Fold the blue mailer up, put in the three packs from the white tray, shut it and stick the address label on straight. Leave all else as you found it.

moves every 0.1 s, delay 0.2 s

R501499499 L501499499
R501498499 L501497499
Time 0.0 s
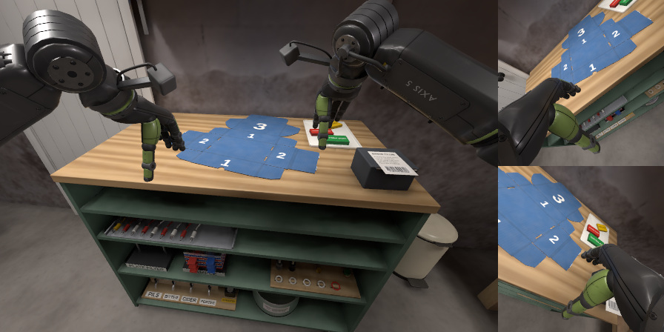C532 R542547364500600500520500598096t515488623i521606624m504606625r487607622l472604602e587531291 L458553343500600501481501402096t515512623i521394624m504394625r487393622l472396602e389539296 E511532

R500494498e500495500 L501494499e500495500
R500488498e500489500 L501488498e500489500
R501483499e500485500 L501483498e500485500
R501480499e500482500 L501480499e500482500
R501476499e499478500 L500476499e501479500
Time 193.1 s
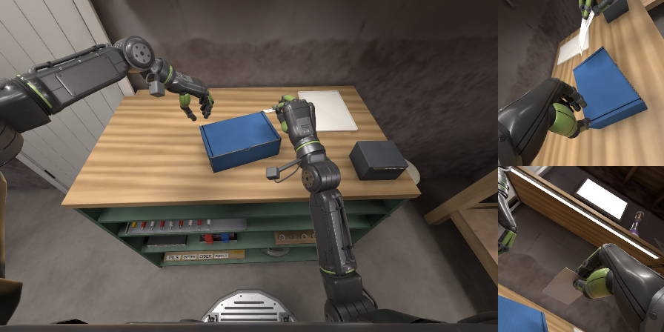C551 R518585370474536590490407534000t514539624i523549625m506550625r490543556l478542551e552627254 L464600379498600506410501457020t515471624i521436625m504435626r487435622l472432610e402548304 E500552

R459502510502496500500e484493516 L503499499
R471501506502497500500e488495511 L503500499
R486500502e494497506 L503499499
R497499500
hold
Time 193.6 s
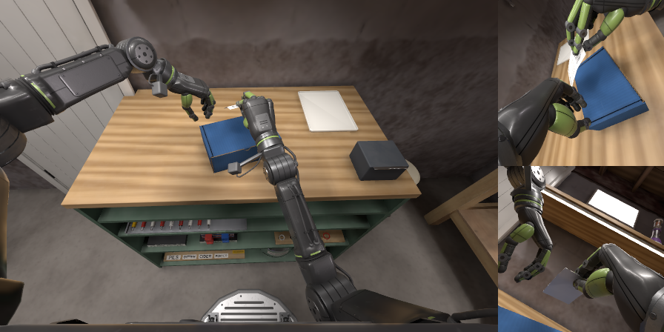C551 R495587376467532589488405529000t514539624i523549625m505550625r490543556l478542551e543624262 L465601379498600506410501457020t515471624i521436625m504435626r487435622l472432610e403548304 E500552

R502499499
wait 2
R502499499 L501499499
R504500499 L502499499
L503498499
R502499499
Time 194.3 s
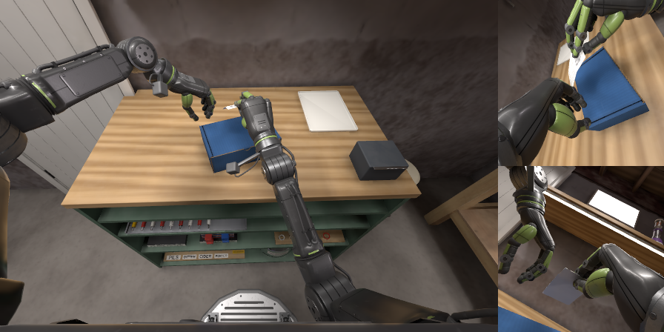C551 R495587376467532589488405529000t514539624i523549625m505550625r490543556l478542551e543624263 L465601379498600506410501457020t515471624i521436625m504435626r487435622l472432610e403548304 E500552

hold
hold
R500512501499499500500
R499526503498498500500
R499530503498498499500
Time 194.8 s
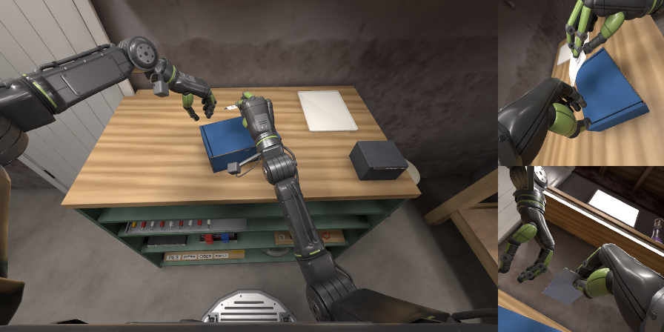C551 R496588376467532589488405529000t514539624i523549625m505550625r490543556l478542551e543624263 L466600379498600506410501457020t515471624i521436625m504435626r487435622l472432610e403548305 E500552

R500525501499498499500 L504500500
R502520497497499499500 L518503507
R503516493495500499500 L533506514
R504514491494500498500e510503495 L537509514
R505514491493500497500e515502497 L532511512
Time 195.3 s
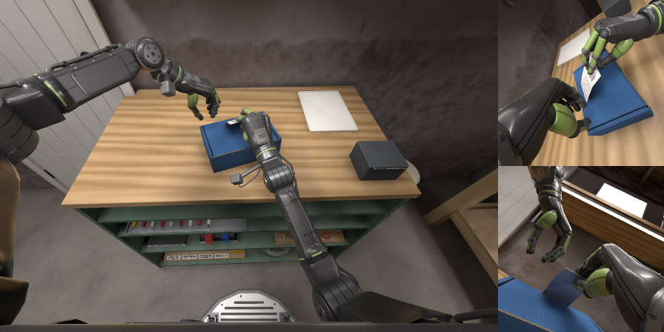C551 R495602377465537586486407534000t514539624i523549625m505550625r490543556l478542551e547625261 L471602382498600506410501457020t515471624i521436625m504435626r487435622l472432610e406549306 E500552

R504514492492500497500e513501498 L527512510
R502513493492499497500t500515495m500495498e510500500 L523511508
R501508496e506500501 L513507503
R500502498499500499500e502500502
L500499499
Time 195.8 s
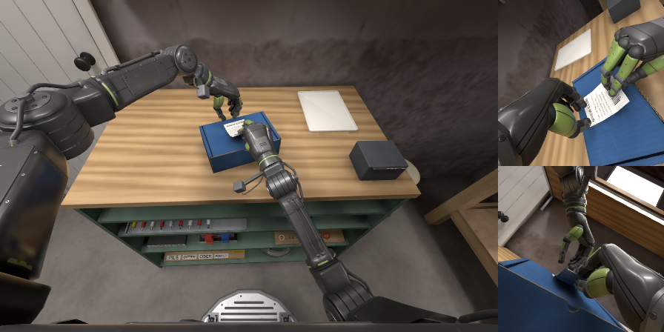C551 R497611373467549580481413546000t514539624i523549625m506550626r490543556l478542551e552626259 L485608388498600505410501457020t515471624i521436625m504435626r487435622l472432610e423553313 E500552

Rm500493496
hold
hold
hold
R499499499500502500500
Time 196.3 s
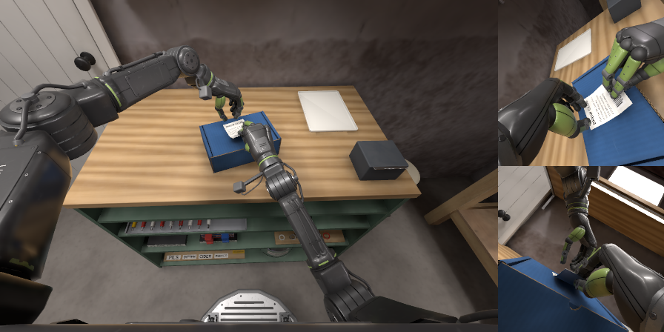C551 R496611373467550580481413546000t514539624i523549625m506550626r490543556l478542551e552626259 L486608388498600506410501457020t515471624i521436625m504435626r487435622l472432610e424553314 E500552

R497499499500504500500
R496499498500504500500
R497498498500504500500e486500496
hold
R500499499
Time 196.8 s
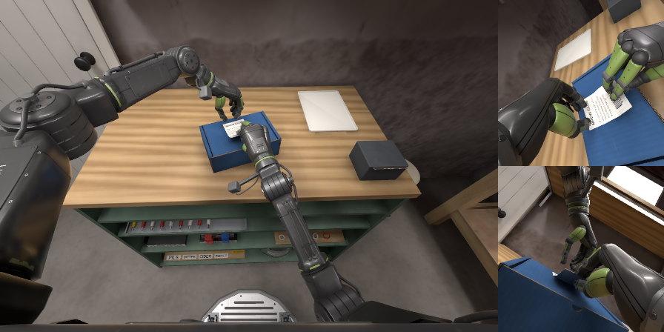C551 R495611373471550582483413547000t514539624i523549625m506550626r490543556l478542551e547626257 L486608388498600506410501457020t515471624i521436625m504435626r487435622l472432610e424553314 E500552

hold
hold
L507509501
Rt502515495 L512519504
L509520503
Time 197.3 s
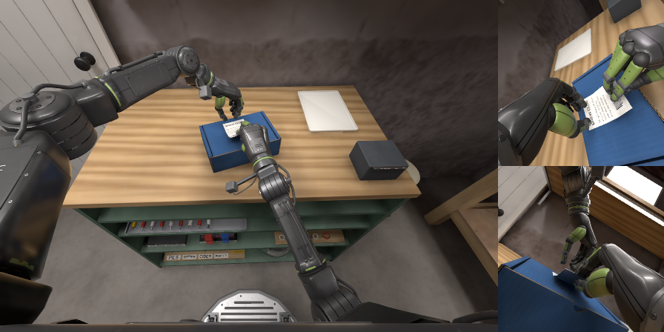C551 R495611373472550582484413547000t514539624i523549625m506550626r490543556l478542551e545626256 L486609388498600506410501457020t515471624i521436625m504435626r487435622l472432610e424553314 E500552

L504514501
L501507499
hold
hold
R506497501502500500500t501508498i499497499m500497499
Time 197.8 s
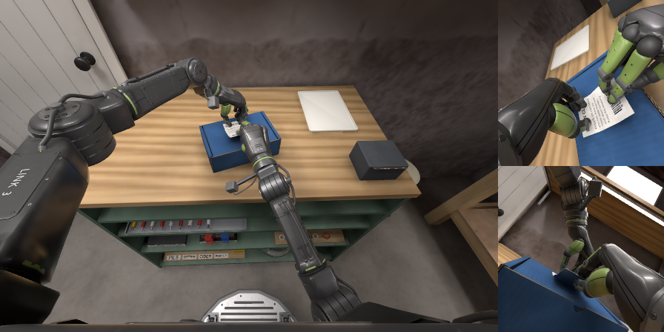C551 R495611373472550582484413547000t514539625i523549625m506550626r490543556l478542551e545626256 L489616390498600506410501457020t515471624i521436625m504435626r487435622l472432610e429558315 E500552

R512496503503500501500t500499500i500501500m500499500 L500503498
R511496503t499498500i500503501m500502500e510499505
R506496500t499496500i500505501m500504500e508499504
R503497496t499491499i500513500m500512499r500499502l500499501e506500501
R503498492t500491499i500512501r501497503l501498505e506502497 Lt498502501
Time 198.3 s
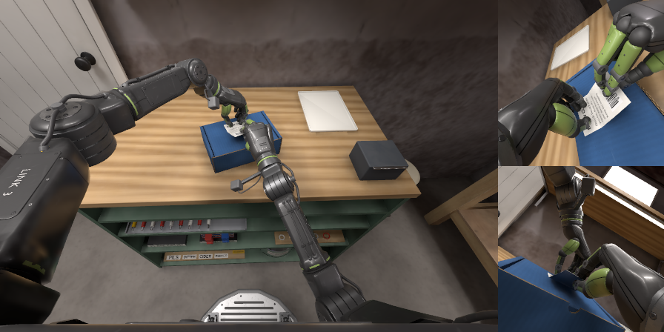C551 R498610374472548583484412545000t515537625i523550626m507551626r490543556l478542551e547626257 L489616390498600506410501457018t516469624i521436625m504435626r487435622l472432610e429558315 E500552

R506498484t500493498i501510500r500499505l500499503e509504489
R508497479499500500500i501504499r500499503l501499505e513504486 Lt497503501
R505488486496500499500t499500499l501499504e523499504 Lt496504501
R499482500491499497500r500501504e528492529
R489487523486498495500t499502500r500501504l500499502
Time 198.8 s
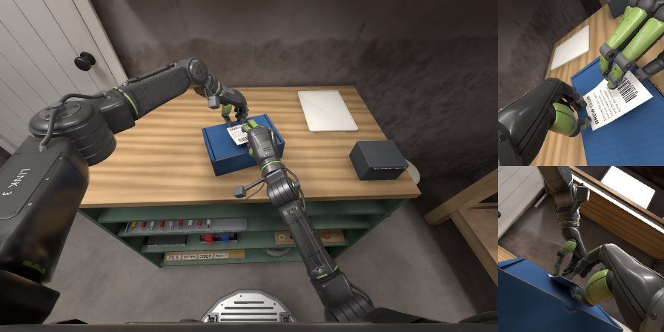C551 R500609368472549583484413546022t516525624i524563626m507562625r490541561l478540556e552627254 L489616390498600506410501457018t516469624i521436625m504435626r487435622l472432610e429558315 E500552

R482497541484498493500t500502500 L498503500t498504500
R482506543484498493500t500502500r500500502l500500501
R484513534485499494500r500499501
R491516519490499496500t500498501
R498522511493500498500t500498501r500499501 Lt497504501
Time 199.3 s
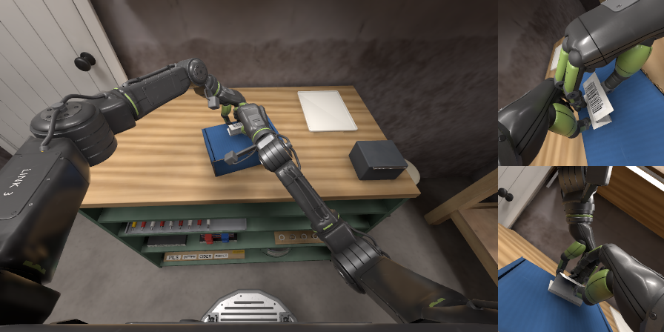C551 R493607383476570567475429566016t514530623i524563625m507561625r490541565l478539559e558617279 L488616391498600506410501456019t516470624i521436625m504435626r487435622l472432610e429558315 E500552

R500524508m499503501 Lt497505501
R501520505t501499501
R502507493m499503501 L500503498505502502500t502502501
R506505483497500499500t500498502 Lt502502501
R508504479t500499501i500498500m500497499r500500499 Lt503501501
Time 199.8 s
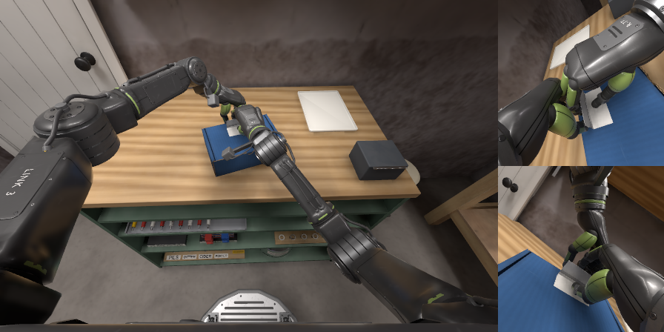C551 R493612386477574563474433570014t515533623i524563625m506562625r490540566l478539560e556615283 L489616390499600504410500457022t512472624i521435626m504435626r487435622l472432610e430558315 E500552

R509504479t500503499i499495499m500494498r500500497l501500497
R508503481t500503499i499495499e515504491 Lt503501501
R506503483t500497501i500498499m500498499r500500497e518501495 Lt500501500
R504503489t499494502m500497500r500500497l500500498e512500498
Rt499493502r500500497l500500498e504500499 Lt498501500
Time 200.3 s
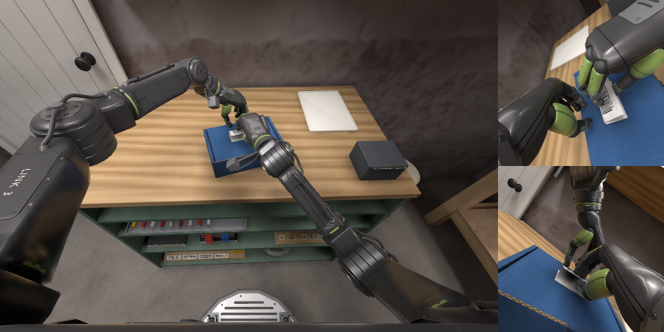C551 R496614375478576561473435571002t516542621i523559625m506558624r490540563l479539557e564618277 L489616390498600506409501458021t517471625i521436625m504435626r487435622l472432610e430558315 E500552

Rt499493502i500502501m500503501r500501498l500501498 Lt498501500
Rt499493502r500501500l500501500 Lt497501500
R500500499t499492502r500501501l500500501 Lt497500500
R501497498i500501500r500500502l500500502 Lt496500500
R501494498m500501500r500500502
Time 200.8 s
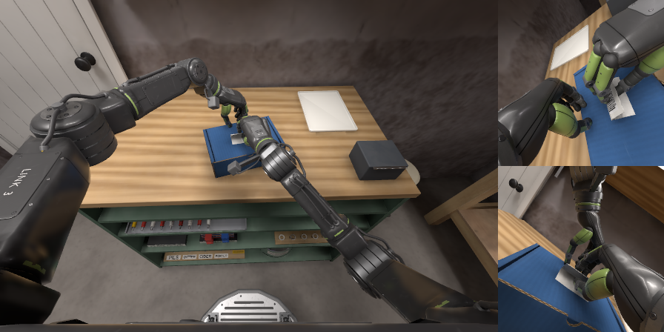C551 R497614375477576561473435571005t516541622i523561625m506561625r490541561l479540555e565618277 L489616390498600506409501458021t517472625i521436625m504435626r487435622l472432610e430558315 E500552

R501491498r500500502l501500502 Lt495500500
R500491498
R500494499t499496501r500500501
Lt495499500
Rr500499501
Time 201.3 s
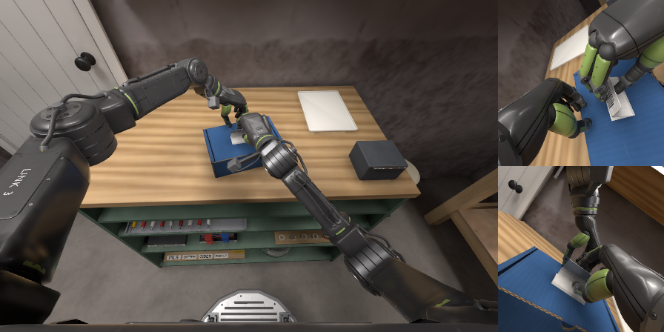C551 R497610374478576561473435571013t515534624i523562625m506562625r490541564l479540558e565617278 L489616390498600506409500458021t516472625i521436625m504435626r487435622l472432610e429558315 E500552

Rt500499500i500501500m500501500r500500502l500500502
Rr500500502 Lt495499499
Rl500499501
R500499500
R499499500
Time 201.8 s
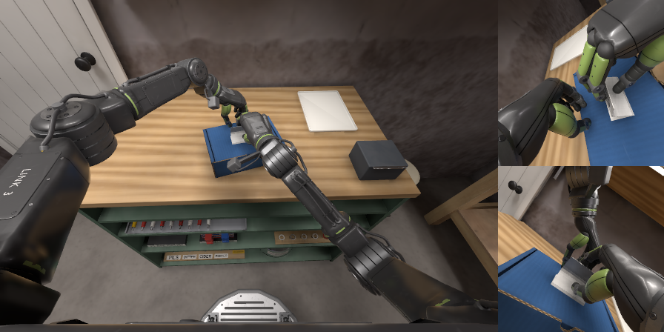C551 R497610374478576561473435571015t515532624i523562625m506562625r490541566l479540559e565617278 L489616390498600506409500458020t515471624i521436625m504435626r487435622l472432610e429558315 E500552

Lt498500500
Lt499500500
hold
Lt500500501
R501497498 Lt501500500
R501493496e507496504 Li500499500
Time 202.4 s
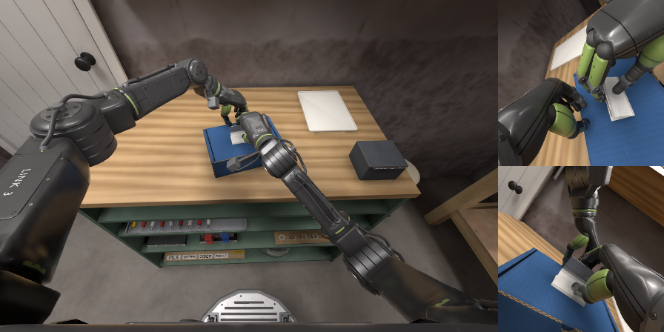C551 R496610374478576561473435571016t515532624i523563625m506563625r490541566l479539559e565617278 L489616390498600506409501458020t512470624i521436625m504435626r487435622l472432610e429558315 E500552

R502491493e509496504 Lt501501500
R503492492 Lt501501501
R503493491 Lt502501501
R504494490
R503496492
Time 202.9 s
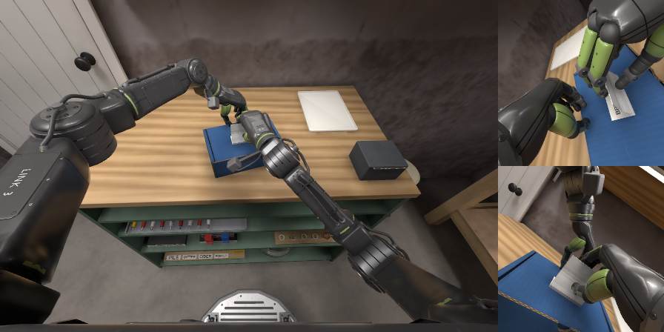C551 R497607372478576561473435571016t515532624i523563625m506563625r490541566l479539559e568616279 L489616390498600506409501458020t514470624i521436625m504436626r487435622l472432610e429558315 E500552

R501498496
Lt502502501
hold
hold
R500497498498502499500e499497506 L495492491
R500495496495505498500e497494510 L489482483500501500500t503502500e474486495
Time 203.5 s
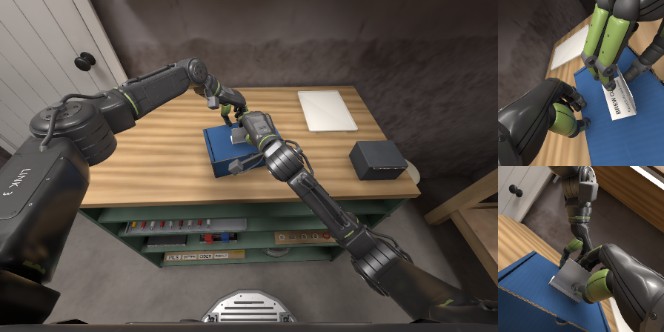C551 R498606369478576561473435571016t515532624i523563625m506563625r490541566l479539559e569617278 L489616390498600506409501458019t514470624i521435625m504436626r487435622l472432610e429558315 E500552

R499493494494506498500e495493511 L481481476500502500500t501501500
R499493493494506498500e494493511 L478490469500503500500t499500499
R500495494494506498500e494493512 L480498465
R500495495494505498500t500503500i500496500m500496500e495493512 L486501465500502500500t499499500
R501496497496503499500 L495507469
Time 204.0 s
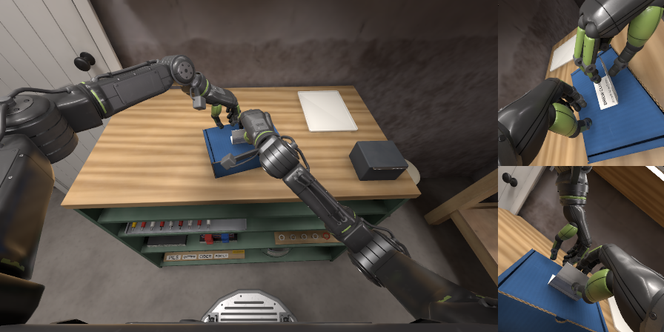C551 R498604367484581556478442578016t515532624i523563625m506563625r490541566l479539559e567614282 L482611380498600506408500460021t516472625i521435625m504436626r487435622l472432610e414553310 E500552

Rt500503500i500496500m500496500 L503512475499500500500
Rt500503500i500496500m500496500 L505515485
Ri500496500m500496500 L503514494
Rt500503500i500495500m500496500 L501508498
Rt500503500i500495500m500495500 L500504499
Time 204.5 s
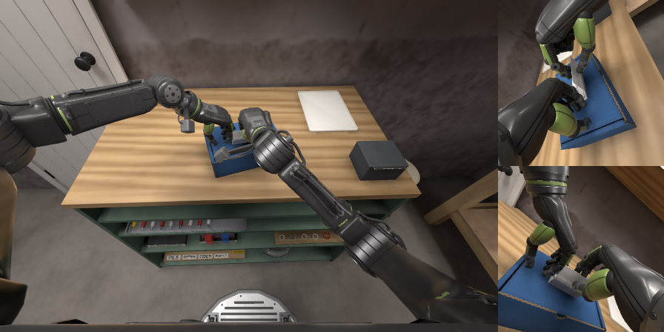C551 R499603366488585552481447583007t515535624i524558625m506558625r490541566l479539559e566612285 L479615366498600506408501461020t515471625i521435625m504436626r487435622l472432610e403553305 E500552

Rt500503500i500495500m500496500
Rt500503501
Rt500499500i500498499m500499499
Rt500504498i499497498m500497498r500500499
Rt501511496i498495498m500495498r500500497l500500498
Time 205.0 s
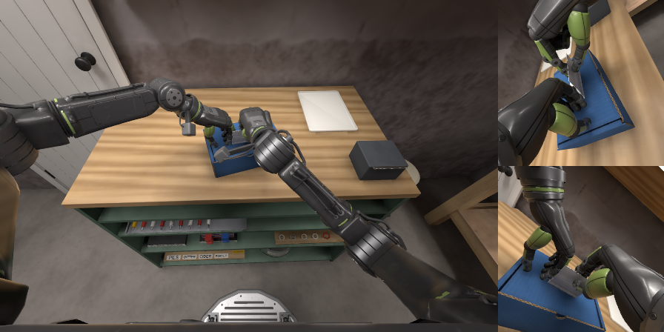C551 R499603366488585552481447582000t515539624i524552626m506552626r490541566l479539559e566612285 L479617366498600506408501461020t515471624i521435625m504436626r487435622l472433610e403553305 E500552

Rt501514495i498494498m500494497l501500497
Rr500500497 Lt499500500
Rt501513495i499493497m499494497r499500497l501501497
hold
Rr500500497l500500498
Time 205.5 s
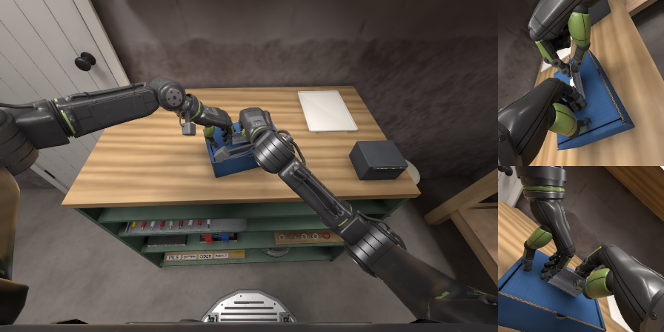C551 R499603366488585552481447583000t515539624i523551625m507551625r491541563l479539557e566612285 L479616366498600506408500461020t515471624i521435625m504436626r487435622l472433610e404553305 E500552

R501499499i498494498l500500498
Rr500501497l500500498
Rl500501498
hold
Rr500501498l500501499
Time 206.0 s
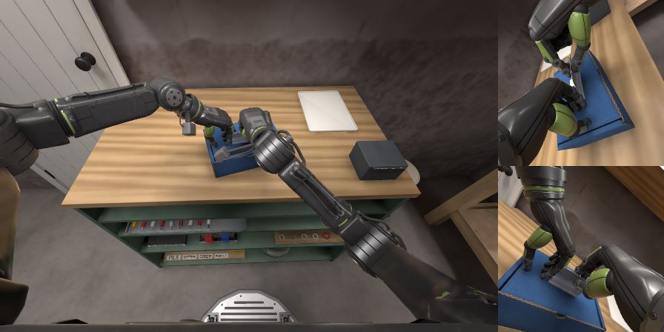C551 R499603366488585552481447583000t515540624i524550625m506551625r490541558l479540553e566612285 L479617366498600506408500461020t515471624i521435625m504436626r487435622l472433610e404553305 E500552

hold
R501498500
R501495500r499501499l500501499e504494506 Lt499500500
R501493501e506491510
R501492501e505491510
R500494501e503493508
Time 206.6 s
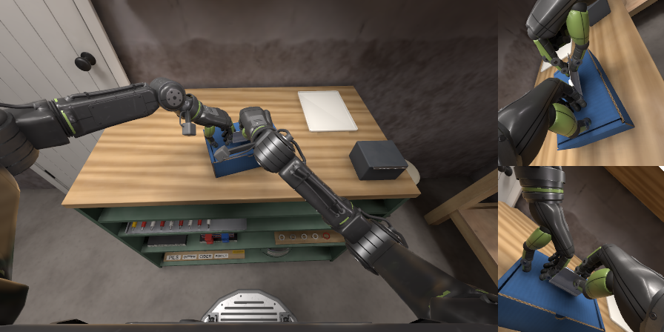C551 R499602366488585552481447582000t515540624i524550625m506551625r490542556l478542551e566611286 L479617366498600506408501461020t515471624i521435625m504436626r487435622l472433610e404553305 E500552

R500493502
R500494501
hold
Li500501500
hold
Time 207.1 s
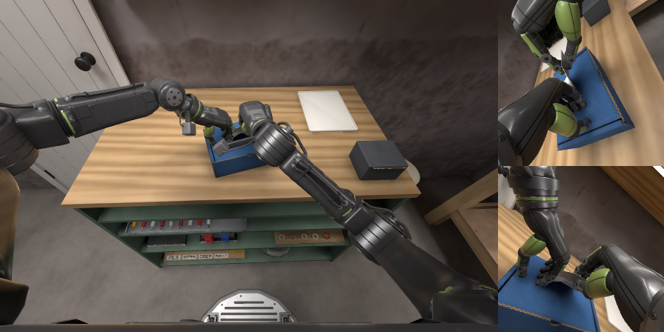C551 R498599367488585552481447583000t515540624i524550625m506551625r489543556l478542551e568608290 L479616366498600506408500461021t515471624i521435625m504436626r487435622l472433610e403553305 E500552

Lt499499500
R502497500 L495498499
R505493501 L487489498
R505489501504499501500 L480480498
R502485500510497502500 L475478499e485490490
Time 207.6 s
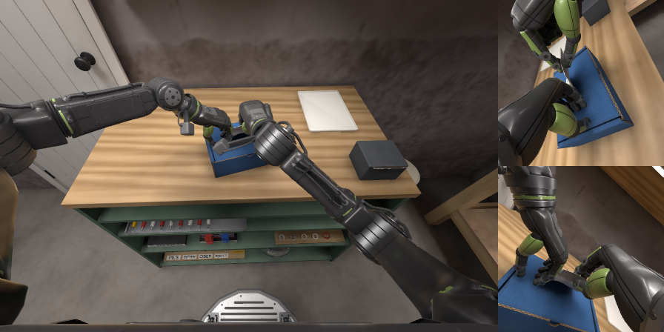C551 R499598367488585552481447583000t515540624i524550625m506551625r489543556l478542551e568608290 L477616366498600505408500461019t514470624i521436625m504436626r487435622l472433610e403553304 E500552

R499483499514496504500 L477478504t501501500
R497485499515496505500 L484476512
R497488500516497505500 L490477515
R498491501516497505500 L494481512500501500500
R499492500516498505500 L497487507
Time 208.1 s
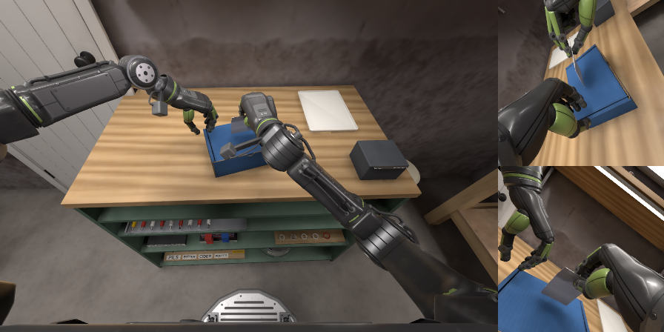C551 R498589369480571568480430568000t515540624i524550625m506551625r489543556l478542551e572609288 L466604370498600506408501461020t515471624i521436625m504436626r487435622l472433610e397549301 E500552

R501494500516499505500 L499494502
R502496500516499505500e495513478
R504497500517500506500e491514477
R504498500515500505500e489513480
R503500500511500504500e489510486
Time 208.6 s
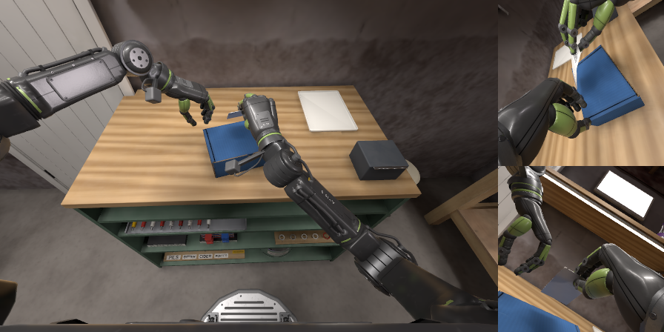C551 R498586370473546585486411543000t515540624i524550625m506551625r489543556l478542551e571616278 L465600373498600506408501462020t515471624i521436625m504436626r487435622l472433610e399548302 E500552

R502499500507500503500
hold
hold
hold
R500514501499501499500e503499500
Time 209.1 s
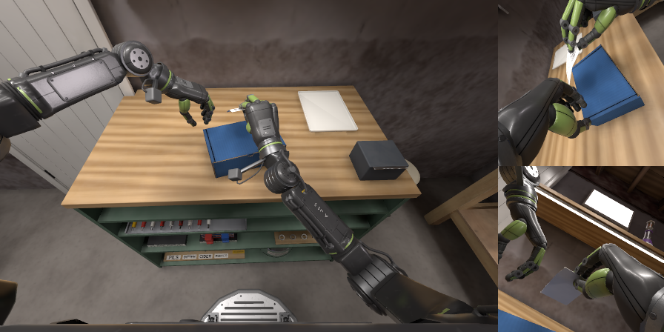C551 R498586370470532590490405530000t515540624i524550625m506551625r489543556l478542551e567621270 L465600373498600506408500462020t515471624i521436625m504436626r487435622l472433610e399548302 E500552

R500528502e507499500
R500531502499501500500e506499499
R500527500498500500500 L505499500
R502521496497500499500 L521502508500499500500
R503517493495500498500 L538506516
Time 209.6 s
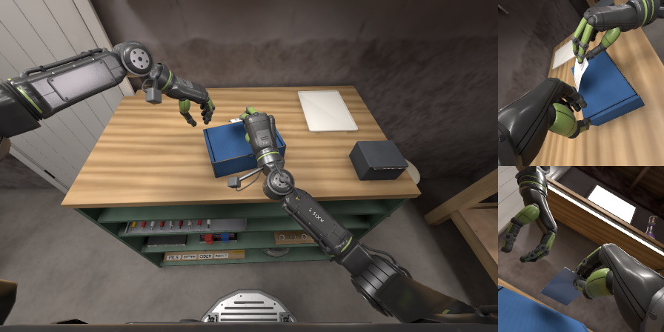C551 R498597371472533590490406532000t515540624i524550625m506551625r489543556l478542551e568621270 L465601373498600506408500462020t515471624i521436625m504436626r487435622l472433610e399548302 E500552

R504515492494500498500e502504492 L544509517
R505515491493500498500e504503492 L540510515
R503515491492500498500 L533513511
R502515493492500497500 L527512508
R501509496495500498500 L515507504
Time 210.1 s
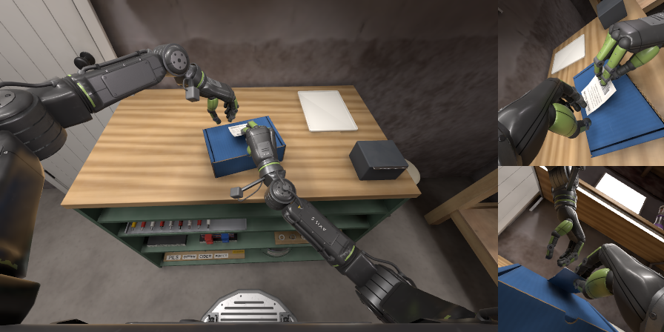C551 R499607368473544586487410542000t515540624i524550625m506551625r489543556l478542551e570622265 L483605381498600505408500461020t515471624i521436625m504436626r487435622l472433610e414550310 E500552

R500502498498500499500 L505502501
R500499499 L500499499
hold
hold
hold
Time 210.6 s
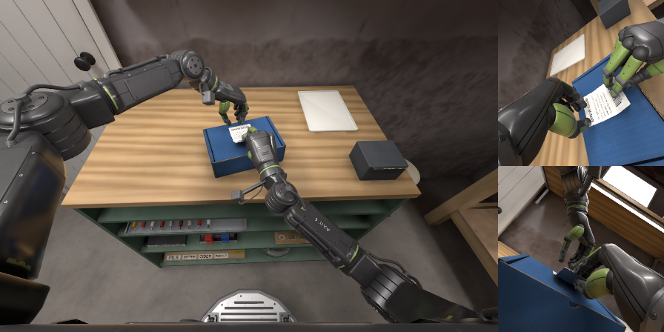C551 R500611366474550583484413548000t515540624i524550625m506551625r489543556l478542551e572622265 L489609383498600506408500461020t515471624i521436625m504436626r487435622l472433610e421553313 E500552

hold
R500498499
hold
hold
hold
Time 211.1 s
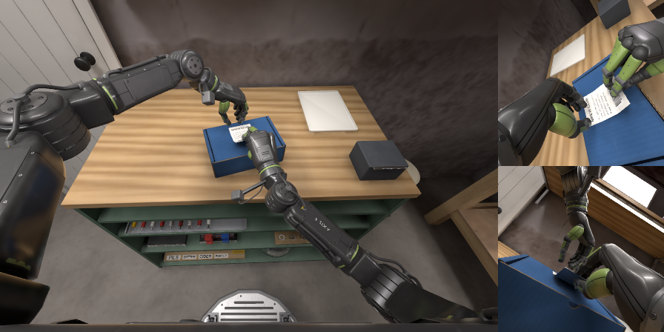C551 R500611366474550583484413547000t515540624i524550625m506551625r489543556l478542551e572622265 L489609383498600506408501461020t515471624i521436625m504436626r487435622l472433610e421553313 E500552

Rt503521491i497490495m500490494r500500501l501500501 L506506501e509501503
Rt504530485i495485493m499486492 L512513503
L512514503
Rt504531484i494485493r500501499 L507512502
Rl500500499 L503511500
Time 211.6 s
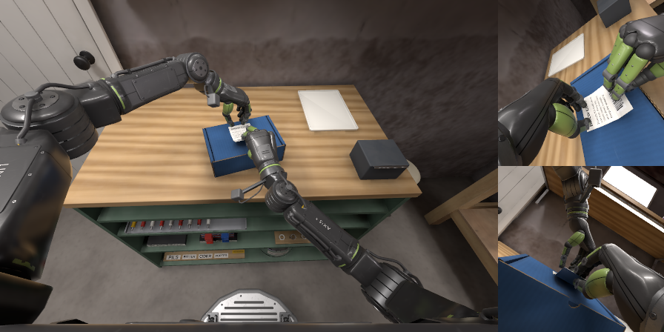C551 R500610367474550583484413548000t516540624i527549625m507550624r490543557l478542552e573621266 L492611384498600506408500461020t515471624i521436625m504436626r487435622l472433610e424553314 E500552

Rt503524489i495489495m499490494 L500510499
Rt502508497i501495498m500496498r500499500l500500501 L500505499
Rt501498500i504500500m500501500r500499501l500500501 L500505498i500499500
Rt500496500i503503500m499503500
Rt500495500i504508501m500505500 Lt500499500
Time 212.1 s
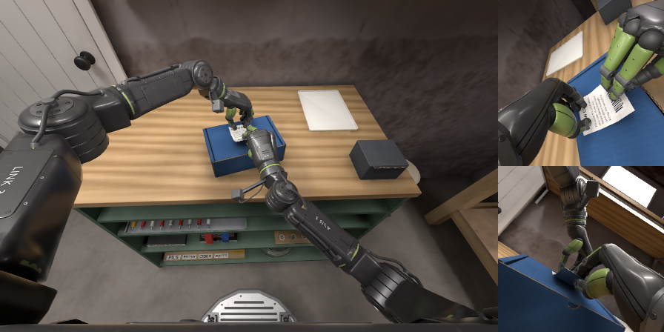C551 R500610367474550583484413547000t516539624i525550625m508550625r490543556l478542551e573621266 L494615385498600506408501461020t515471624i521436625m504436626r487435622l472433610e427556315 E500552

Rt500487500i502515500m499514500r500498503l501498502
Rt500486500i499513500r500498506l500499503
Rt501488500i498507499l501498505
Rt501493500i497502500m500503501r500500504l500500503
Ri497500500r500501503l500500503 Li500499501
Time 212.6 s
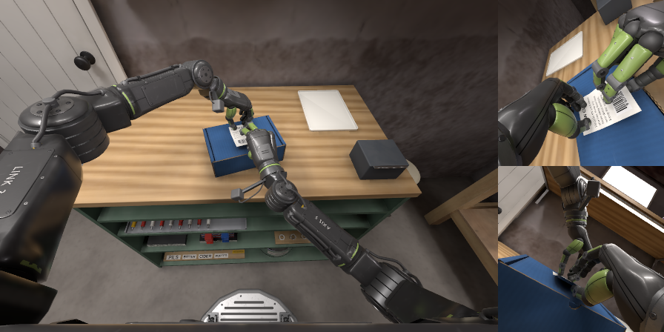C551 R500610367474550583484413547026t515524624i527565625m507565625r490540562l478540555e572621266 L494615385498600506408500461020t515471624i521436625m504436626r487435622l472433610e427556315 E500552

Rr500500502l500500502
Rt500499501r500500502
Rt500500501 Lt499498501
Rt500501501l501500501
Rt500501500
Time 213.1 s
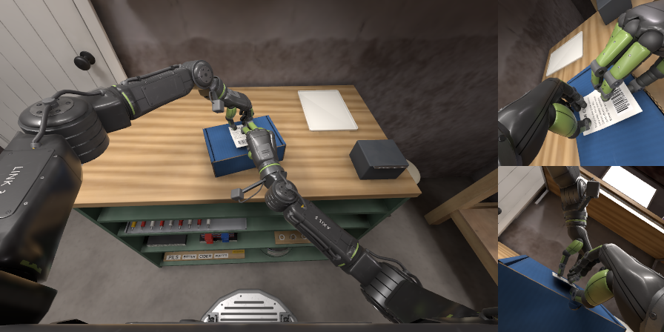C551 R500610367474550583484413547028t515522624i524565625m507566625r490541565l478540558e572621266 L494615385498600506408501461020t515471624i521436626m504436626r487435622l472433610e427556315 E500552

R500498500t500502500
R500497500l500499501 Lt500499499i500500499
Rt500502500
R500497499
Rt500502500
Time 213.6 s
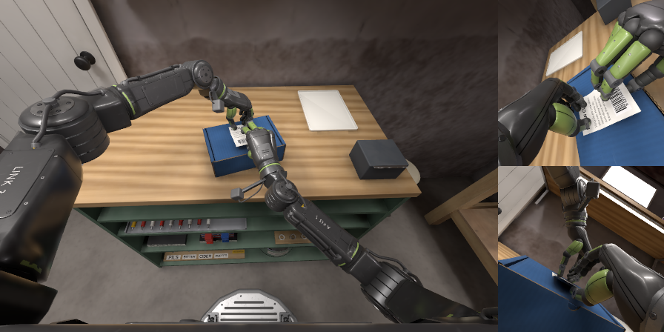C551 R500610367474550583484413547026t515524625i524565625m507566625r490541566l479539560e573621267 L494615385498600506408500461020t515470625i521435625m504436626r487435622l472433610e427556315 E500552

hold
hold
hold
Rt501500500 Lm499500499
R500500499
hold
